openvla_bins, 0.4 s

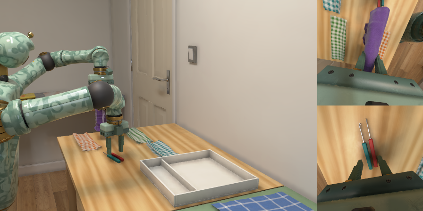R -182 188 1405, -1 98 21, 80 -12 59, 44. L -270 -27 1593, 2 99 11, -92 6 -39, 25. Base. Camera 521, -1 -98 -21

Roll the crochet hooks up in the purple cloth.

127 131 131 128 128 128 102 128 128 128 128 128 128 52 128 128 128
